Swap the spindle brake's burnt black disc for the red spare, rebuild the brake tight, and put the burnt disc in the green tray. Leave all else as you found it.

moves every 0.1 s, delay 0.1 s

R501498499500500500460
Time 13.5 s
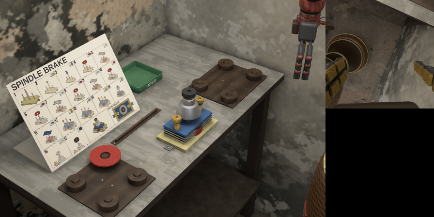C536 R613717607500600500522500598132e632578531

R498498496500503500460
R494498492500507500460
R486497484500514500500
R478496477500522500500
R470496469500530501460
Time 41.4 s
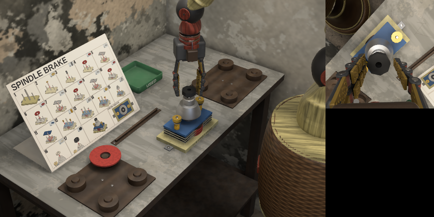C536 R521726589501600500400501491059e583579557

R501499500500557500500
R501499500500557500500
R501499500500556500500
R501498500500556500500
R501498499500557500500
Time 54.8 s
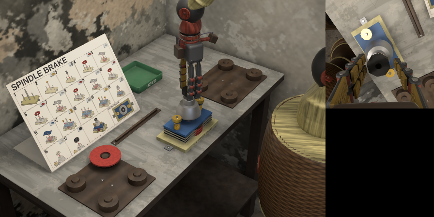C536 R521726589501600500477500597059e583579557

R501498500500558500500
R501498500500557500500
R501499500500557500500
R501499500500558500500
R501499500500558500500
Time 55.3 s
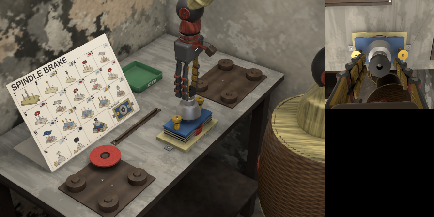C536 R521726589501600500566499575059e583579557

R501498500500558500500
R502498500500558500500
R502498500500558500475
R501499499500558500500
R501499499500554500500
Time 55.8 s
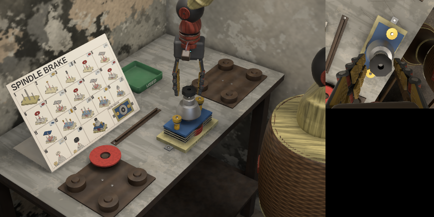C536 R521726589501600500597499477059e583579557

R501499500500534500500
hold
hold
hold
hold
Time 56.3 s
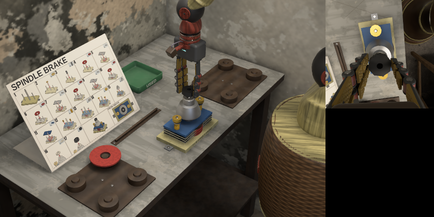C536 R521726589501600499573499432046e583579557

hold
R499498501501476501500
R499498501500452501500
R499498501500442501500
R499498501500441501500
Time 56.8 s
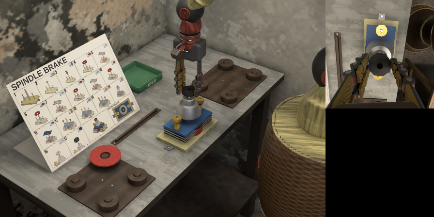C536 R521726589501600500591499460045e583579557

R499498501500441501500
R499498501500441501500
R500498501500441501500
R500498501500441501500
R500498501500441501500
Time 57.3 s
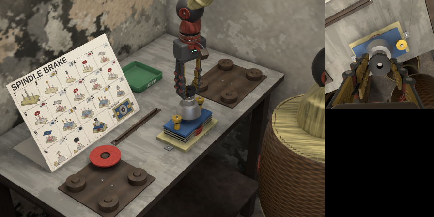C536 R521726589501600500572499569045e583579557

R500498501500441501500
R500498501500441501500
R500498501500441501500
R500498501500440500500
R500498501501440500500
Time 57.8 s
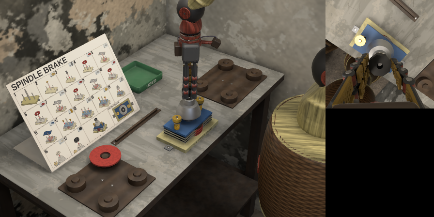C536 R521726589501600499485501599045e583579557

R500498501501441501500
R500498501500441501500
R500498502500441501500
R500498502500441501500
R499498502500441501500
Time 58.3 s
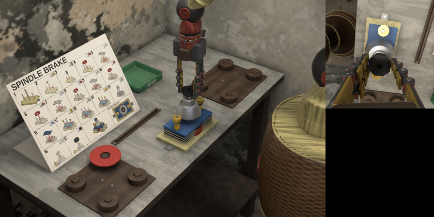C536 R521726589501600499406501534045e583579557

R499498502500441501500
R499497502501441501500
R499497502501444501500
R499496502501464501500
R499495502500486501500
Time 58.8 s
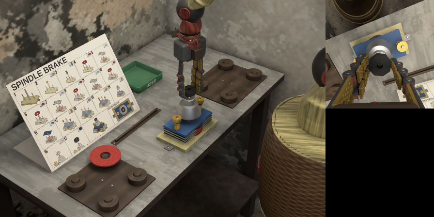C536 R521726589501600500424501435045e583579557

R499495502
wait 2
R499498501
R499499501
R499500501
hold
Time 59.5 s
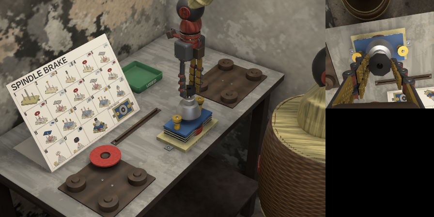C536 R521725589501600499432500426045e583579557

hold
hold
R501499500500500500500
hold
hold
hold
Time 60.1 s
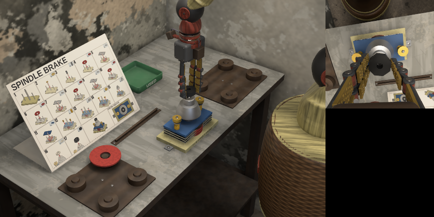C536 R521726589501600499432500427045e583579557

R501498500500500500500
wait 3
R501499500500500500514
R500498501500499501500
R499498501501502501500
R499498502501522501500
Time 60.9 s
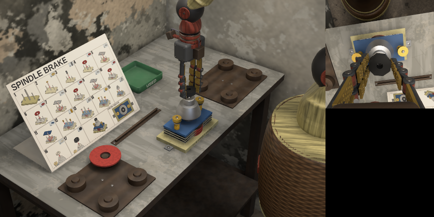C536 R521726589501600499432500427045e583579557

R499498502501545501500
R501498500500556500500
R502498499500557500500
R501498500500558500500
R501499500500558500500
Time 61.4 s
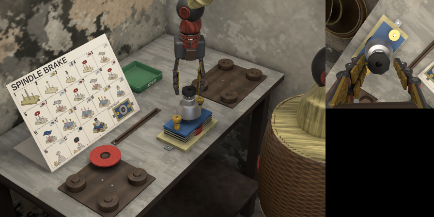C536 R521725589500600500400500503059e584579557

R501499500500558500500
R501499500500557500500
R501498500500557500500
R501498500500558499500
R501499500500558499500
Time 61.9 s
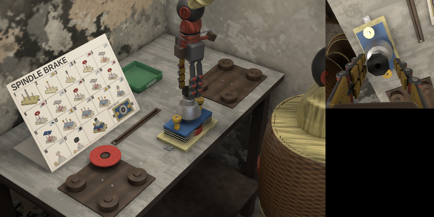C536 R521725589500600500455500589059e584579557

R501499500500557500500
R501499499500557500500
R502498499500558500500
R502498500500558500500
R501498500500558500500
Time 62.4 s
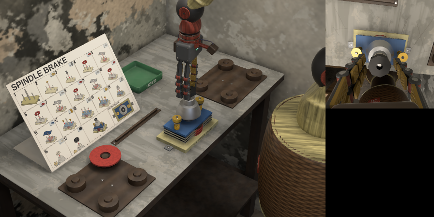C536 R521725589501600500557500582059e583579557

R501499500500558500500
R501499500500557500500
R501499500500557500500
R501498500500558500475
R501498500500558500500
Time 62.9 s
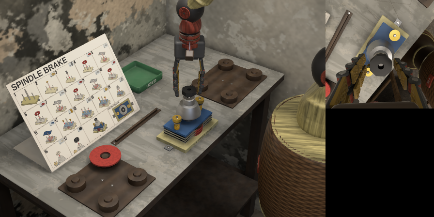C536 R521725589501600500600499490059e583579557

R501498500500554500500
R501499499500534500500
hold
hold
R500498501
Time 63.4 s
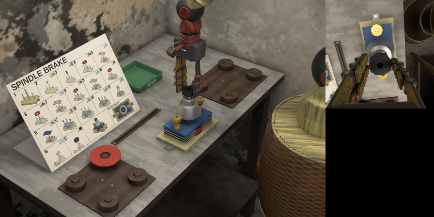C536 R521725589501600499575499434046e583579557

hold
hold
R499498501501476501500
R499498501500452501500
R499498501500443501500
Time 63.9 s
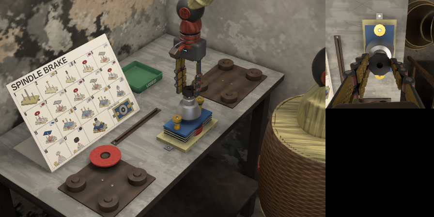C536 R521725589501600500588499452045e583579557

R499498502500442501500
R499498502500441501500
R499498501500441501500
R499498501500441501500
R499498501500441501500
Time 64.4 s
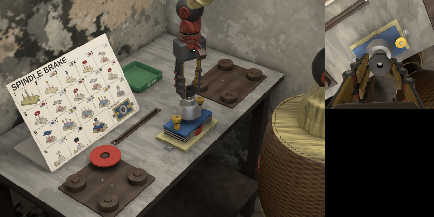C536 R521725589501600499578499562045e583579557

R499498501500441501500
R499498501500441501500
R499498501500441501500
R499498501500441501500
R499498501500441501500
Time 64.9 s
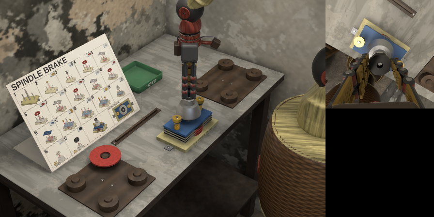C536 R521725589502600499493501600045e583579557

R499498501500441501500
R499498501500441501500
R499498501500441501500
R499498501500441502500
R499498501500441502500
